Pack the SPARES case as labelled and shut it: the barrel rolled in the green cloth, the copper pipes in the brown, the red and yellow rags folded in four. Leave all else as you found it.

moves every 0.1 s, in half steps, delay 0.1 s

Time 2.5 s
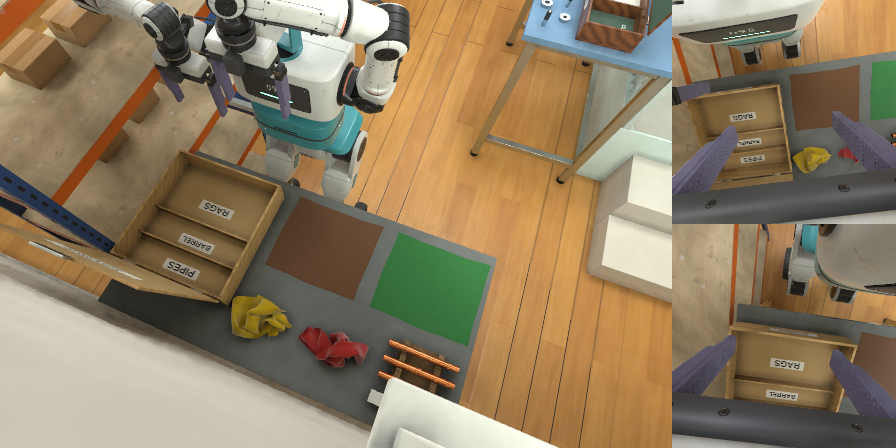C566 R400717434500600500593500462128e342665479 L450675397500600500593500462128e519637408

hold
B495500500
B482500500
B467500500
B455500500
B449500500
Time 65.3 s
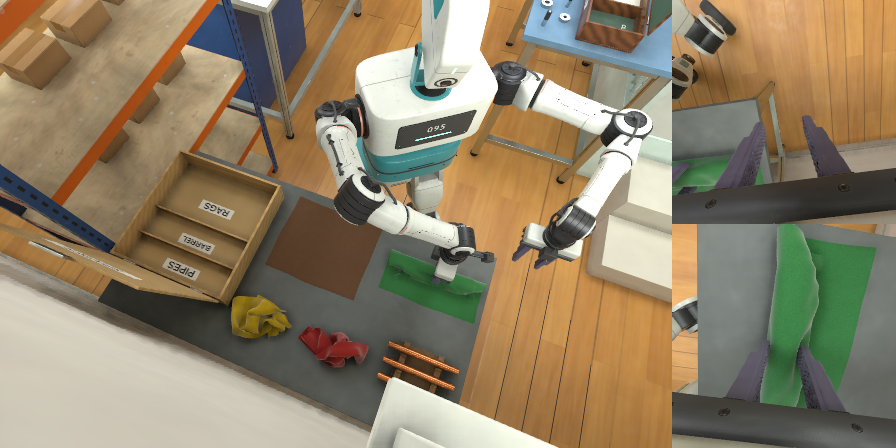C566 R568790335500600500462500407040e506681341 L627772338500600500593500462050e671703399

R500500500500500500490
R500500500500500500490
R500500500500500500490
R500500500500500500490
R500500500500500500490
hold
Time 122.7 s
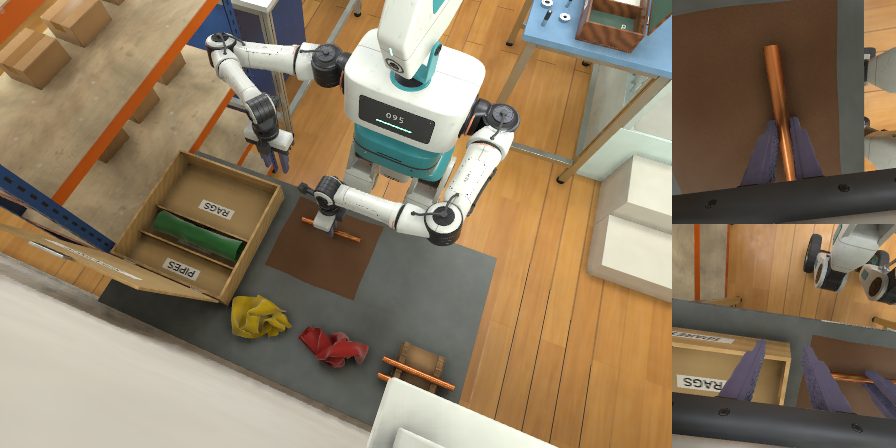C566 R447762412500600500592500462049e411709477 L488793371500600500538500593017e555713341

L500504500
L500504500
L500504500
L500504500
L500504500
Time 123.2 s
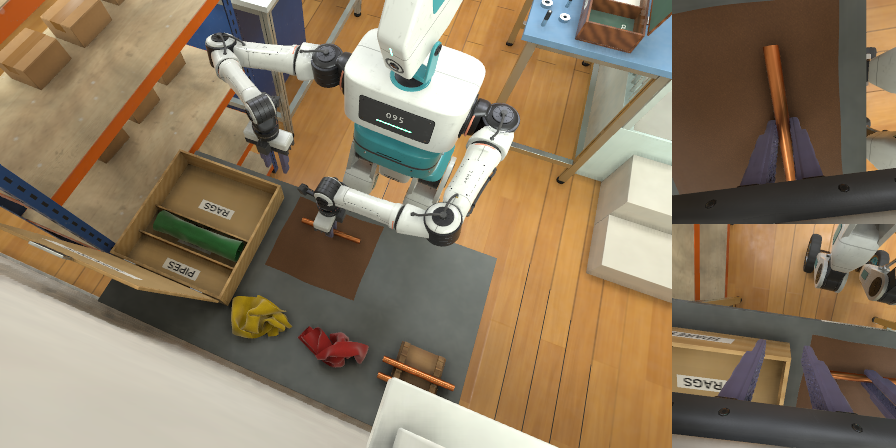C566 R447762412500600500592500462049e411709477 L488795371500600500538500593017e555714342

L500504500
L500504500
L503504500
L503504500
L500504500498502501500
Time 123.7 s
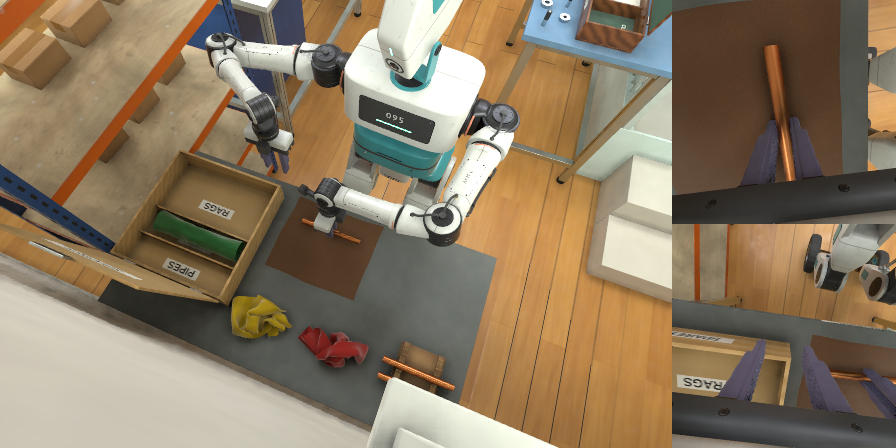C566 R447762412500600500592500462049e411709477 L488796371500600500538500593017e555714342

L500506500
L500500500500500500500
hold
hold
hold
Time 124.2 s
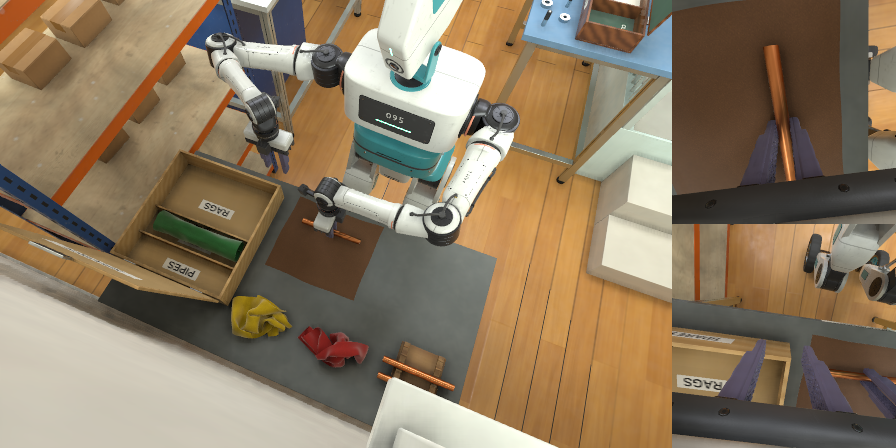C566 R447762412500600500592500462049e411709477 L488796371500600500538500592017e555714342

hold
hold
L500500500501500502510
L500500500501500502507
hold
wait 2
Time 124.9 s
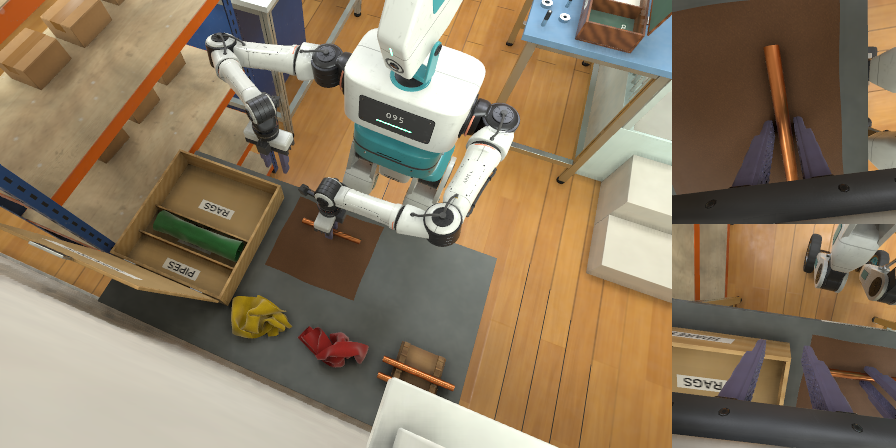C566 R447762412500600500592500462049e411709477 L488796371500600500538500592026e555714342

hold
hold
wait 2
L500492500
L500478500
L502464496
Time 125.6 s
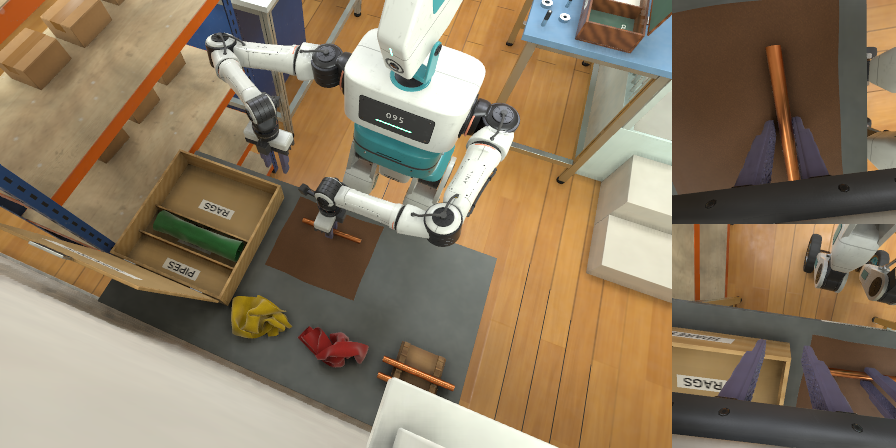C566 R447762412500600500592500462049e411709477 L488795371499600500538500593024e555714341

L504456495
L502468496
hold
hold
hold
L512488479500500500510
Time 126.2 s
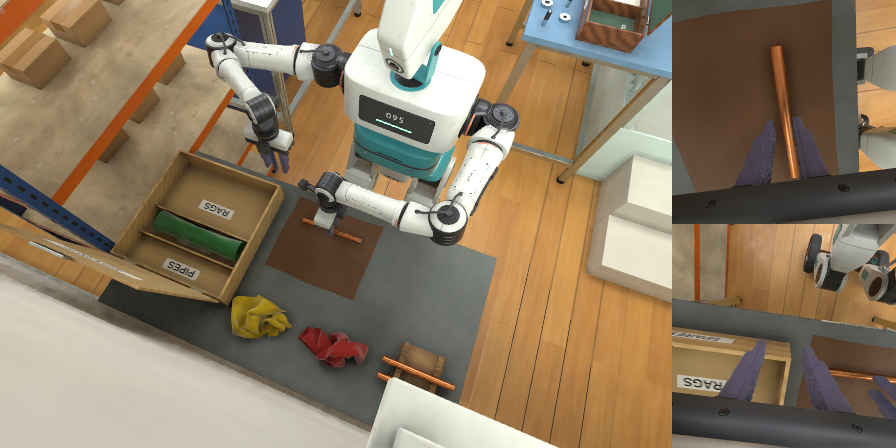C566 R447762412500600500592500462049e411709477 L488787371499600500538500592024e557710341

L526476457
L530470449
L533474450
L538482436497500500500
L546492423494500502500
